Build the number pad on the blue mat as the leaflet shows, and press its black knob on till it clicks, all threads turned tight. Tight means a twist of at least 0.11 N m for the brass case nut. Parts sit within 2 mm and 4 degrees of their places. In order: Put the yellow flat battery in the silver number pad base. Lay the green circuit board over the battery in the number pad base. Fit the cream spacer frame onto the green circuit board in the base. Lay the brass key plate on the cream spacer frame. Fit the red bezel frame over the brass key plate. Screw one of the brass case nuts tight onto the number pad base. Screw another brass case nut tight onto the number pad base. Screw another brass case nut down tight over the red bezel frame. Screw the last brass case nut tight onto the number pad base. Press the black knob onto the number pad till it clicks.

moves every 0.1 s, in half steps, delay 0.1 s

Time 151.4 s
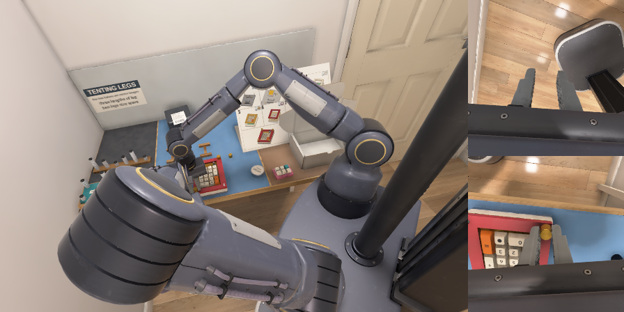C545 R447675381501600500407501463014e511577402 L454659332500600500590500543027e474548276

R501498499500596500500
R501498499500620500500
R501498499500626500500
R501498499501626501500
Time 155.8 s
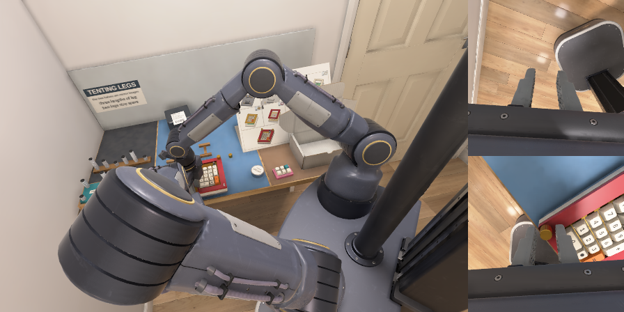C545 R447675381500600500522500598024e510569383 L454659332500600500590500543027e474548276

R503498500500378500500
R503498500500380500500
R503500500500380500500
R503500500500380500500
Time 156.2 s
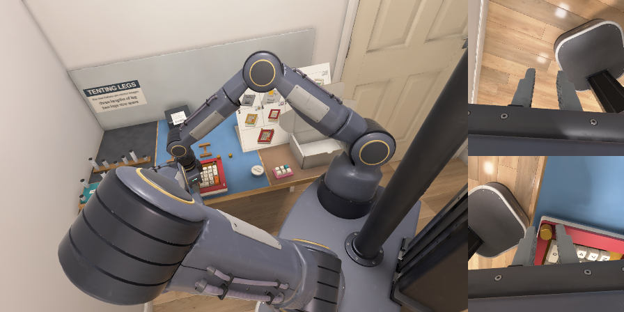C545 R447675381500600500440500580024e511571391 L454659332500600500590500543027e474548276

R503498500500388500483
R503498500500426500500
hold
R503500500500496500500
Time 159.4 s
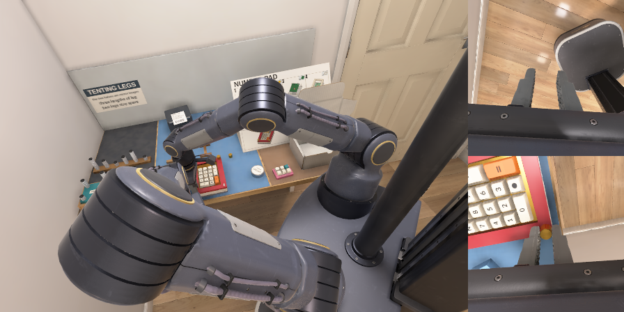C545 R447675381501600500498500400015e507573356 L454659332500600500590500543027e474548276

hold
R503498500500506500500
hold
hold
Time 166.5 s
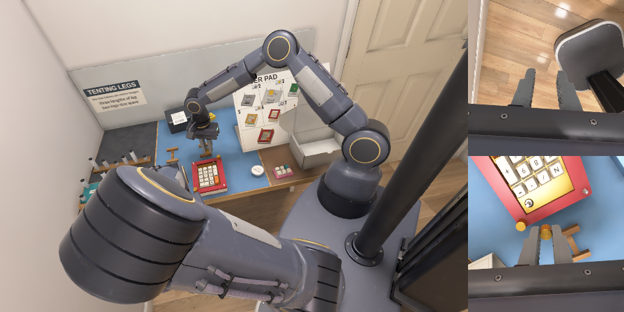C545 R456667422500600500401500513015e526572417 L454658332500600500590500543027e474548276

R467500484501414501500
R465500486500412503500
R465500486499412501500
R465500486500414500500
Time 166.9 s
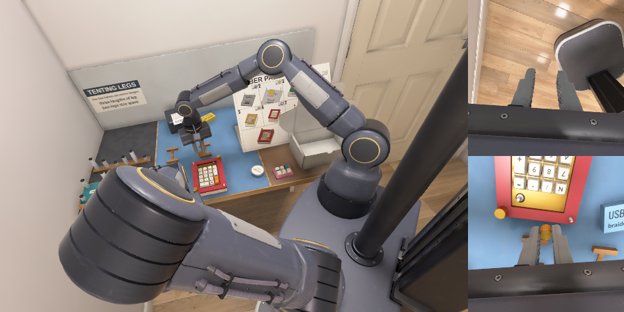C545 R449667419500600500412500453015e521579418 L454658332500600500590500543027e474548276

R467500484501416501500
R475498488501430501500
R482498492500448500500
R490498495500470500500
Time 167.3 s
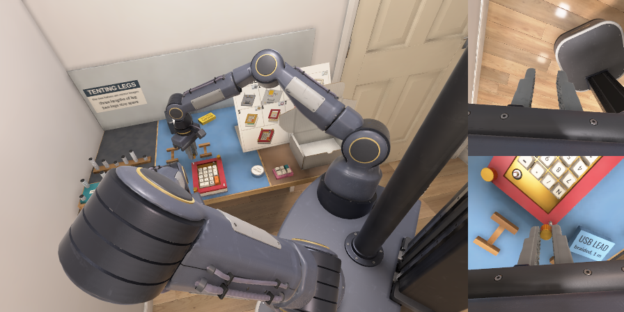C545 R442668416500600500450500413015e517585417 L454659332500600500590500543027e474548276

R497500497
hold
R501498499500500500500
R503498500
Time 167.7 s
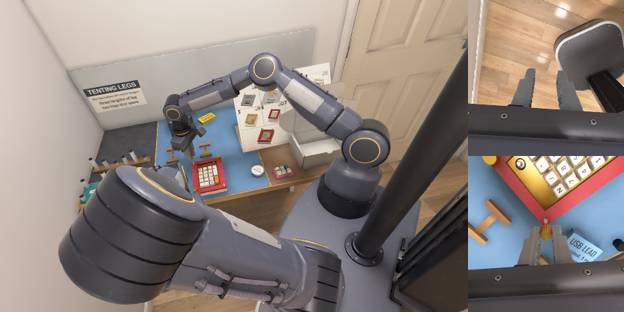C545 R440668416500600500463500407015e515586416 L454658332500600500590500543027e474548276

hold
R503500500
R503510500
R504522499
R504526499
R501520499
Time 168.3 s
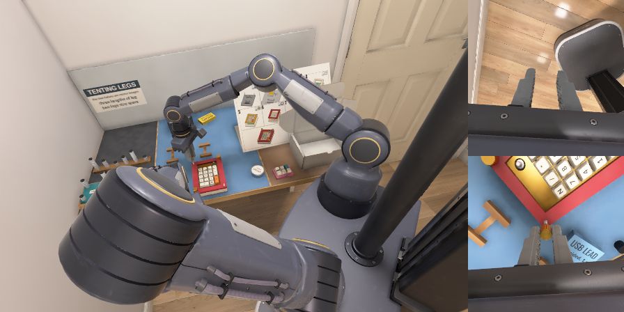C545 R440670416500600500463500407015e515587417 L454658332500600500590500543027e474548276

R503514500
R503510500
R503508500
R501510499
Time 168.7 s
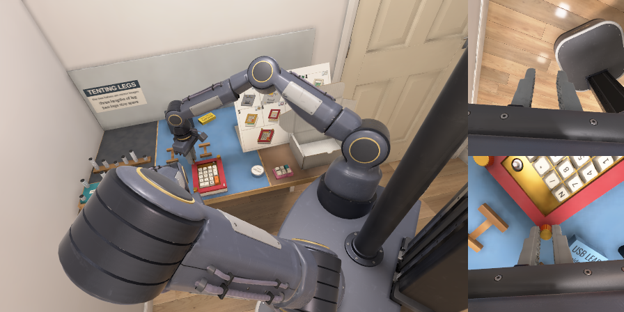C545 R440673416500600500463500407015e514589417 L454658332500600500590500543027e474548276

hold
hold
hold
R503500500500546500500
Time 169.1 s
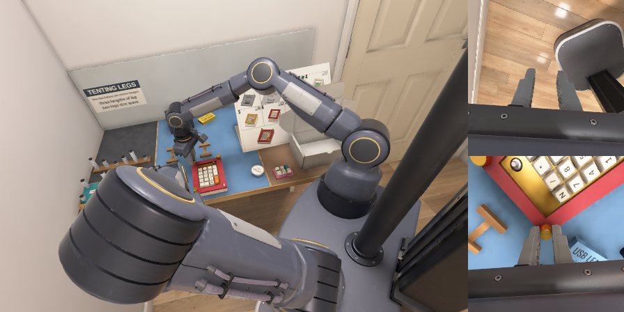C545 R440675416500600500462500407015e514589417 L454658332500600500590500543027e474548276

R503500500500592500500
R503500500500616500500
R503500500500620500500
R503500500500618500500
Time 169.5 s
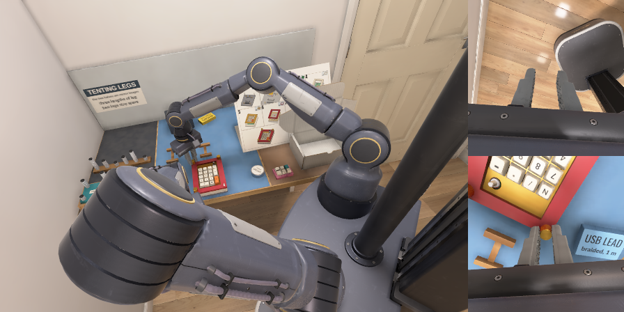C545 R440675416500600500421500438015e514588415 L454658332500600500590500543027e474548276

R503500500500620500500
R503500500500620500500
R503500500500618500500
R503500500500618500500
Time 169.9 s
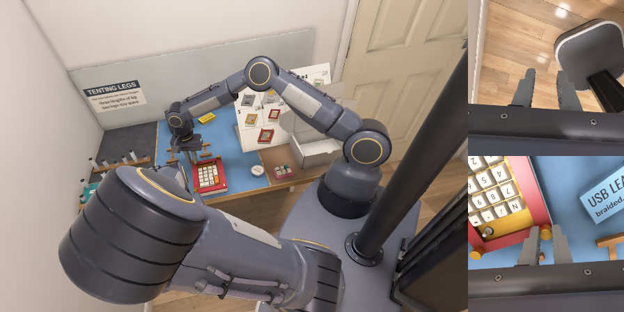C545 R440675416500600499401500517015e512585411 L454658332500600500590500543027e474548276

R503500500501618499500
R503500500501618499500
R503500500500620500500
R503500500500616500500
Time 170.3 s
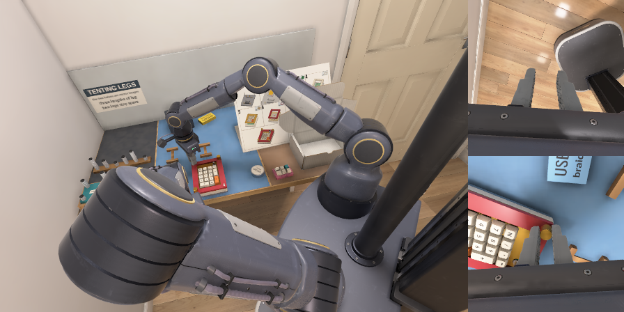C545 R440675416500600500447500585015e511582407 L454659332500600500590500543027e474548276

R503500500500618500500
R503500500500620500500
R503500500500620500500
R503500500500618500500
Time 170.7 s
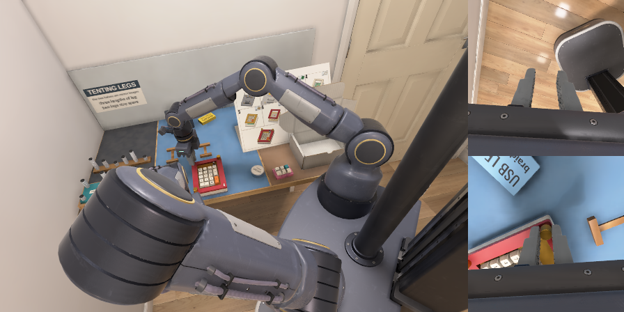C545 R440675416500600500527500596015e509581402 L454659332500600500590500543027e474548276

R503500500500618500500
R503500500500618500500
R503500500500618500500
R503500500500616500500
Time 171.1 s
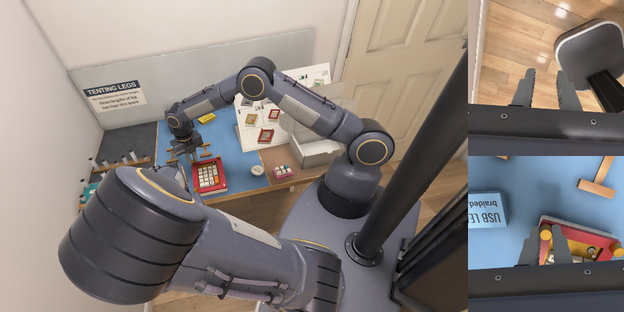C545 R440675416500600500585500553015e507580396 L454659332500600500590500543027e474548276

R503500500500618500500
R503500500500618500500
R503500500500620500500
R503500500500620500500
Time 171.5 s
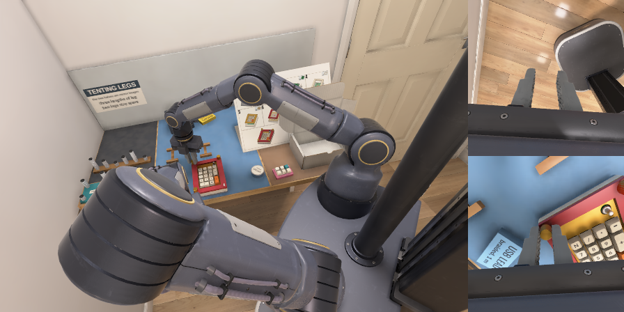C545 R440675416500600500593500464015e505580391 L454658332500600500590500543027e474548276

R503500500500620500500
R503500500500618500500
R503500500500618500500
R503500500500620500500
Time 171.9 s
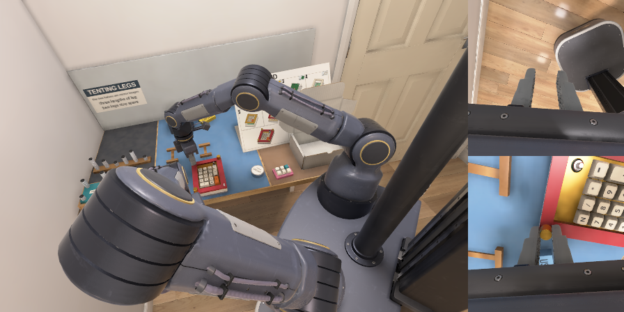C545 R440675416500600500536500407015e504581385 L454658332500600500590500543027e474548276

R503500500500610500510
R503500500500572500509
R503500500500530500500
hold
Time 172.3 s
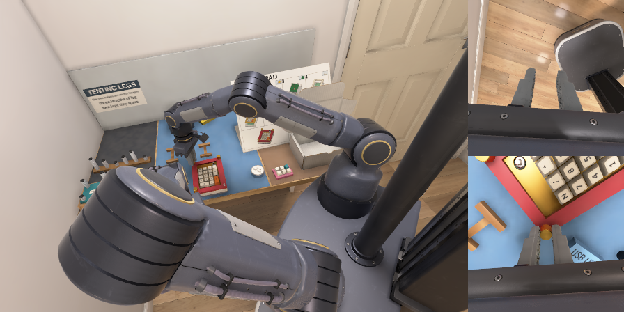C545 R440675416500600500465500406015e502582381 L454658332500600500590500543027e474548276

R501498499500492500500
R501498499500450500500
R503498500500404500500
R503498500500378500500
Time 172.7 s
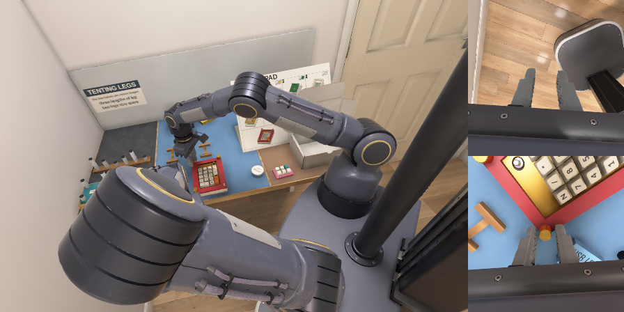C545 R440675415500600500474500403024e502582381 L454659332500600500590500543027e474548276

R503498500500374500500
R503498500500370500500
R503498500500370500500
R503498500500374500500
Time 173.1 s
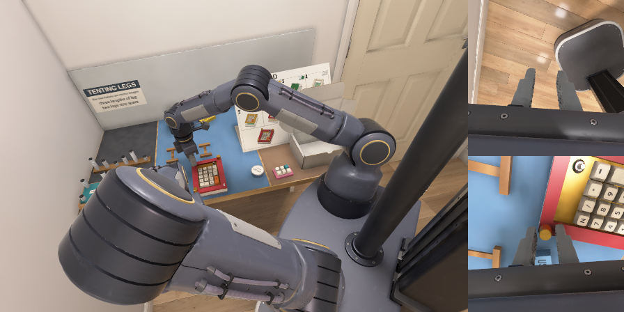C545 R440675416500600500558500418024e504580387 L454658332500600500590500543027e474548276

R503498500500374500500
R503498500500374500500
R503498500499372499500
R503498500499374499500
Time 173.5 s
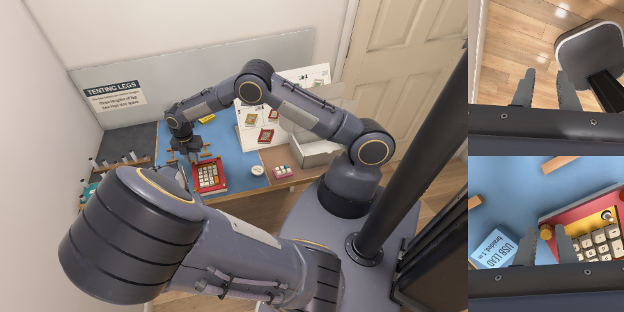C545 R440675416500600501600500494024e506580393 L454658332500600500590500543027e474548276

R503500500500372500500
R503498500499372501500
R503498500500376500500
R501498501500376500500
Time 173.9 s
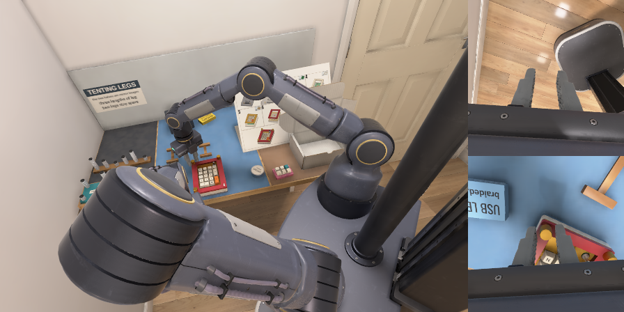C545 R440675415500600500567500574024e508580399 L454658332500600500590500543027e474548276

R501500499500374500500
R503498500500372500500
R503498500500374500500
R503498500500372500500
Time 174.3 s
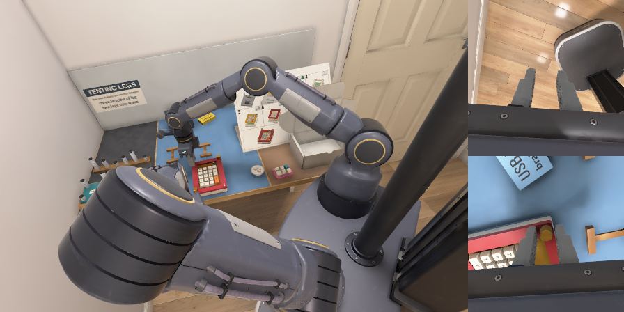C545 R440675416500600500486500599024e510581404 L454659332500600500590500543027e474548276

R503500500500372500500
R501498499500374500500
R501498499500374500500
R503498500500376500500
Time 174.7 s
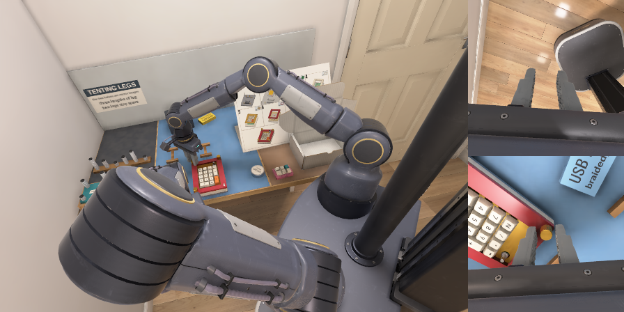C545 R440675416500600500413500549024e512584409 L454658332500600500590500543027e474548276

R503500500500384500484
R503500500500424500500
R501498499500468500500
hold
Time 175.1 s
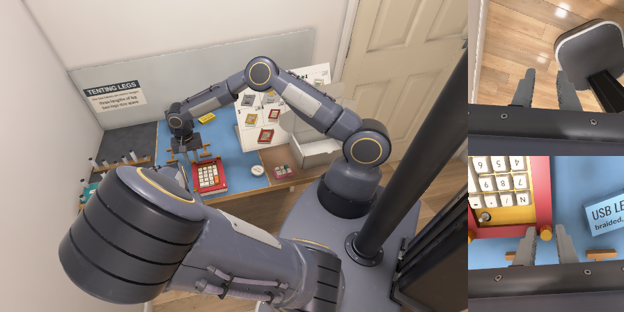C545 R440675416500600500403500476024e513586413 L454658332500600500590500543027e474548276

hold
R503498500499500501500
R503498500499508501500
R503498500500550500500
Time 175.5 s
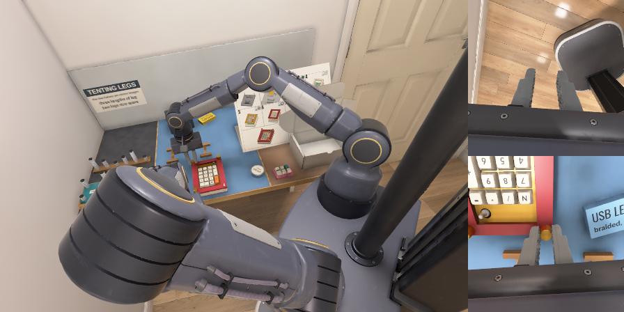C545 R440675416500600500403500474015e513586413 L454658332500600500590500543027e474548276

R503498500500596500500
R503498500500620500500
R503498500500626500500
R503498500501626499500
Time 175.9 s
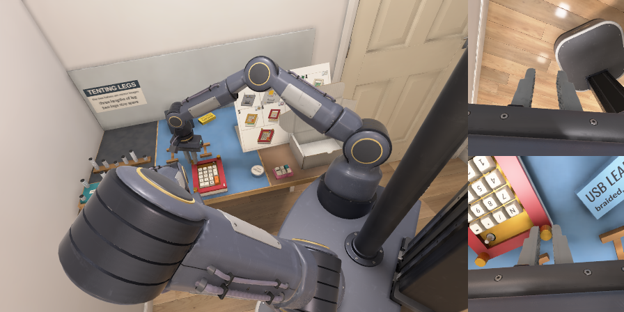C545 R440675416500600499404500528015e512584410 L454658332500600500590500543027e474548276

R503498500501628499500
R503498500500628500500
R503498500500626500500
R503498500500626500500
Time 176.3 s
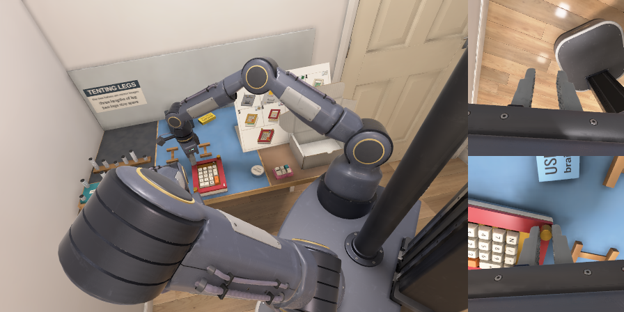C545 R440675416500600500462500593015e510582405 L454659332500600500590500543027e474548276

R503498500500628500500
R503498500500626500500
R503498500500624500500
R503498500500626500500
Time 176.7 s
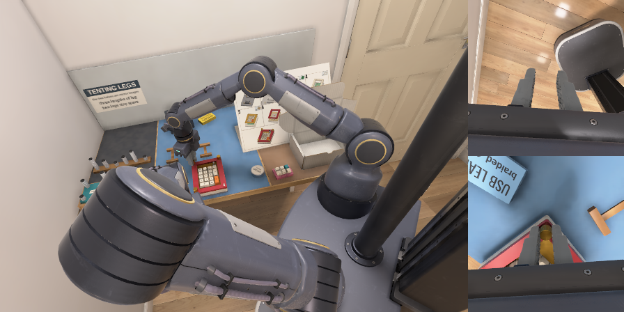C545 R440675416500600500548500587015e509580400 L454659332500600500590500543027e474548276

R503498500500628500500
R503498500500628500500
R503498500500624500500
R503498500500626500500
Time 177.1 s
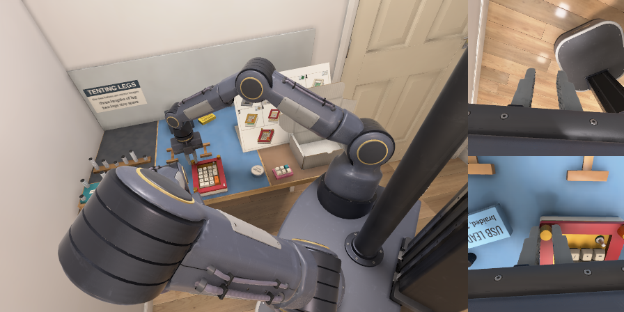C545 R440675416500600500598500518015e507580394 L454659332500600500590500543027e474548276

R503498500500628500500
R503498500500626500500
R503498500500626500500
R503498500499628499500
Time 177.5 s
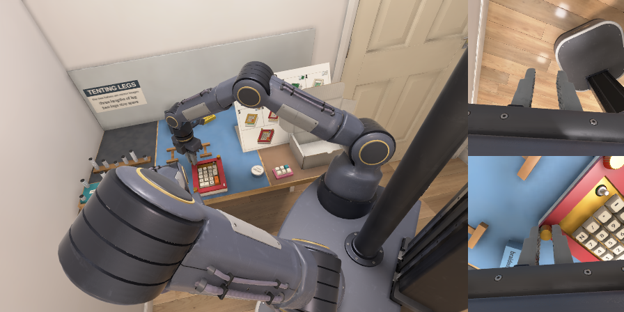C545 R440675416500600500576500435015e505580388 L454659332500600500590500543027e474548276

R503498500499620499500
R503498500500576500500
R503498500501532499500
hold
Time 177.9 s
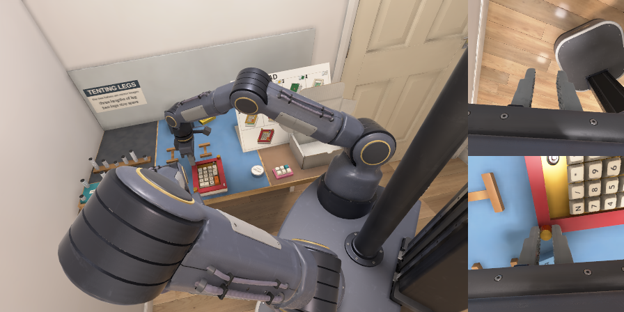C545 R440675416500600499509499400015e503581384 L454659332500600500590500543027e474548276

hold
R503498500500550500500
R503498500500590500510
R503498500501574501509
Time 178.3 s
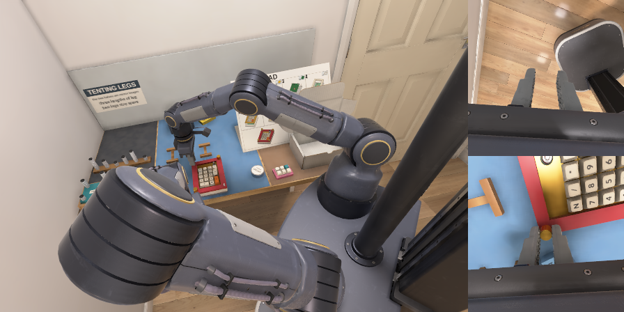C545 R440675416501600500494500400015e502582383 L454659332500600500590500543027e474548276

hold
R504500499500506500500
R501500499500492500500
R501500499500450500500
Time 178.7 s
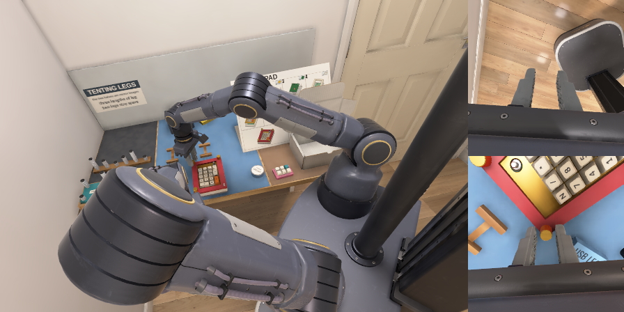C545 R440675416500600500463500407024e502582380 L454658331500600500590500543027e474548276

R503498500500404500500
R504498502500380500500
R501498501500376500500
R503498500500374500500
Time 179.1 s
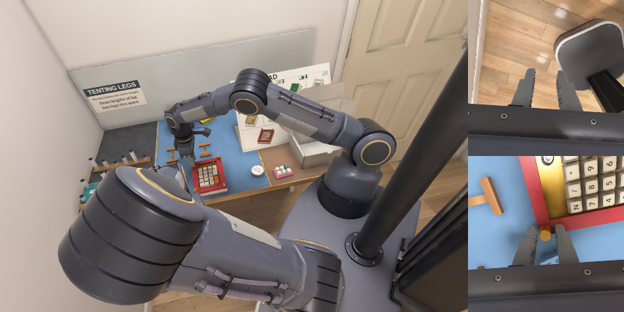C545 R440675416500600500517500401024e503581384 L454659332500600500590500543027e474548276

R503498500500372500500
R503498500500372500500
R503498500500374500500
R503498500500376500500
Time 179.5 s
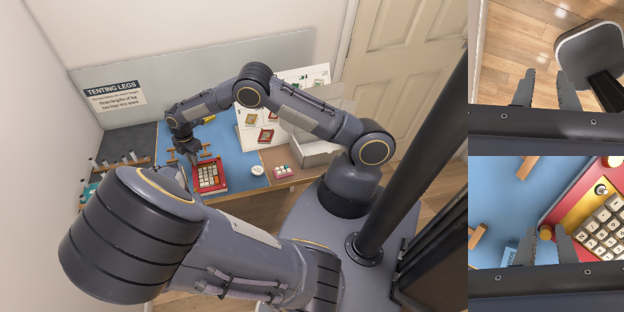C545 R440675416500600501588500452024e505580390 L454659332500600500590500543027e474548276

R503498500499374499500
R503498500499374499500
R503498500500372500500
R503498500500374500500
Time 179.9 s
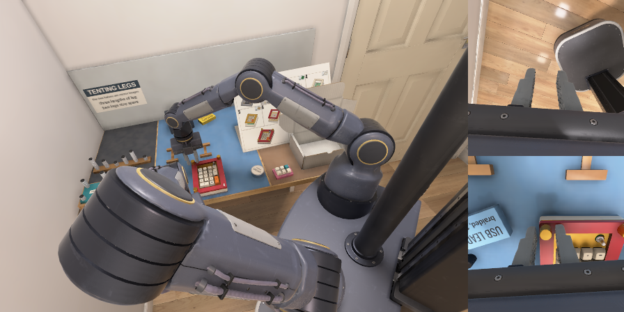C545 R440675416501600500593499538024e507580396 L454659332500600500590500543027e474548276

R501498499500374500500
R501498501500374500500
R503498500500376500500
R503498500500374500500
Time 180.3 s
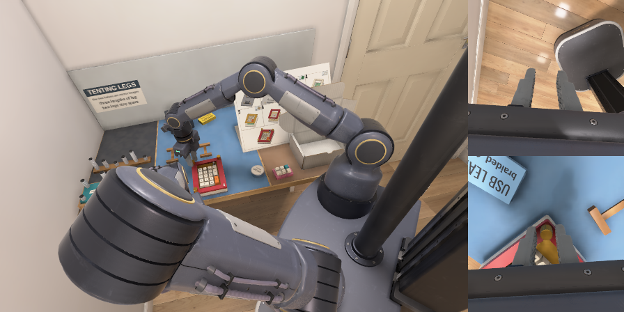C545 R440675416500600501529499596024e509581401 L454658332500600500590500543027e474548276

R501498499500372500500
R501498499500374500500
R503500500500374500500
R503500500500372500500
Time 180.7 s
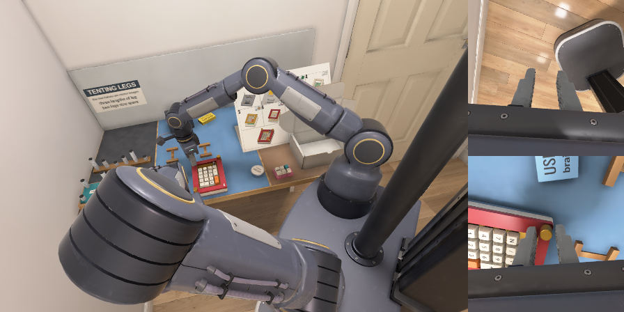C545 R440675416500600500444500583024e511582407 L454658332500600500590500543027e474548276

R503500500500372500500
R501498499500372500500
R501498499500382500484
R503498500500424500500
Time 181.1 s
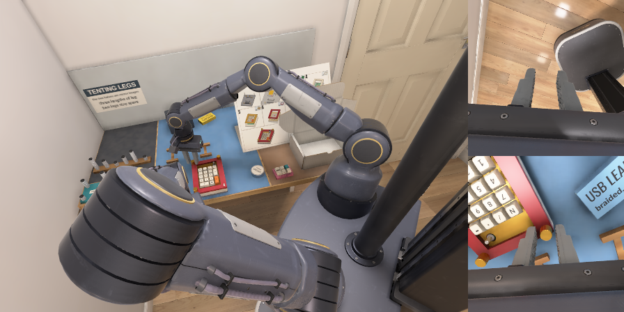C545 R440675416500600500400500507024e512585411 L454658332500600500590500543027e474548276

hold
hold
R503498500500508500500
R503498500500550500500
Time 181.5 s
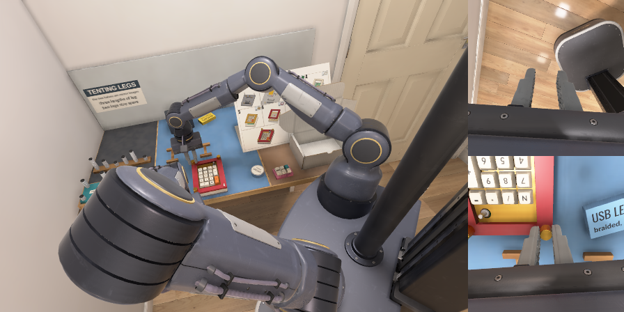C545 R440675416500600500404500474015e513586413 L454658332500600500590500543027e474548276

R503498500500596500500
R501498499500620500500
R503498500500628500500
R503498500500626500500
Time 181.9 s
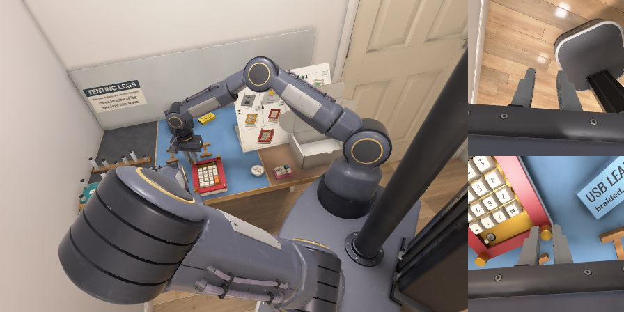C545 R440675416500600500404500528015e512584410 L454658332500600500590500543027e474548276

R503498500500626500500
R503498500500628500500
R503498500500628500500
R503498500501628499500
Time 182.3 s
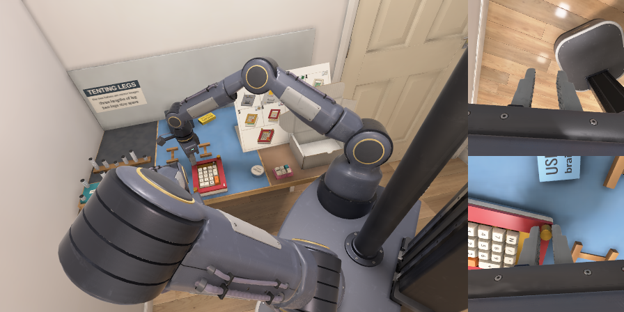C545 R440675416500600500451500587015e511582405 L454659332500600500590500543027e474548276

R503498500501626499500
R503498500500626500500
R503498500500628500500
R503498500500624500500
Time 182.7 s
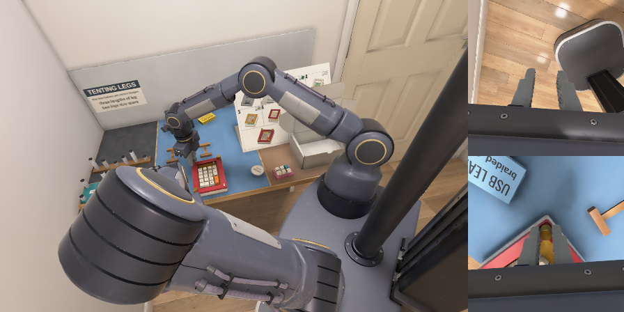C545 R440675416500600500538500592015e508580400 L454659332500600500590500543027e474548276

R503498500500626500500
R503498500500624500500
R503498500500626500500
R503498500501628499500
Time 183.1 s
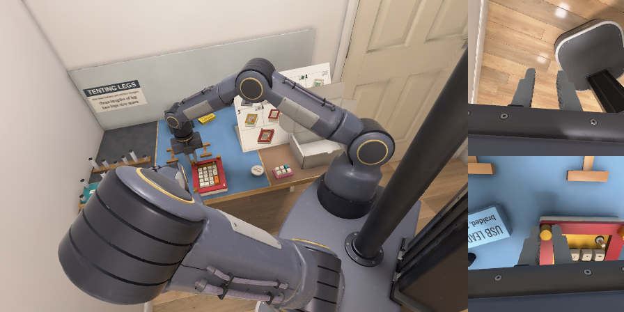C545 R440675416500600500598500518015e507580394 L454659332500600500590500543027e474548276

R503498500501630499500
R503498500501628499500
R503498500500628500500
R503498500500626500500
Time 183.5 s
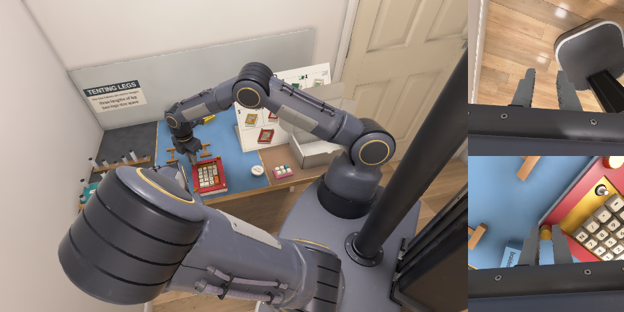C545 R440675416501600500575499434015e504580388 L454658332500600500590500543027e474548276

R503498500500626500500
R503498500500628500500
R503498500501618499510
R503498500501576499509
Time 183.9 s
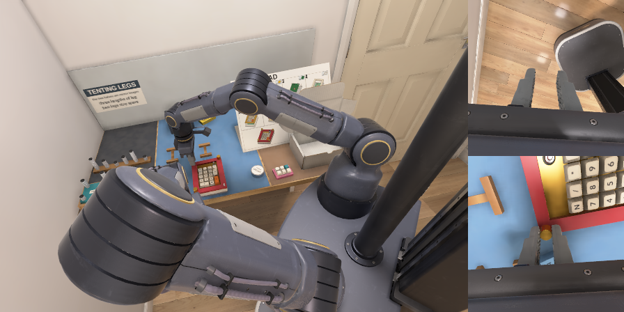C545 R440675416500600499507499400015e503582383 L454659332500600500590500543027e474548276

R503498500500532500500
hold
hold
hold
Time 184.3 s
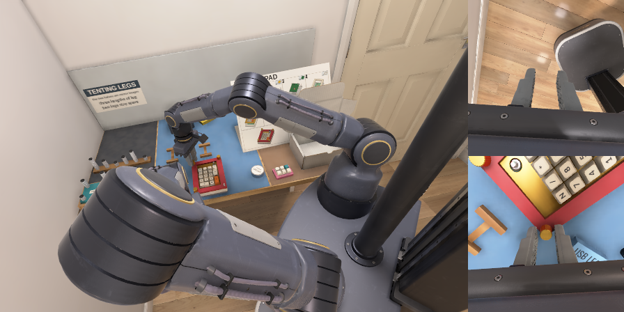C545 R440675416500600499462499407024e502582381 L454658332500600500590500543027e474548276

R501500499500490500500
R501500499500450500500
R503498500500404500500
R504498502501380501500
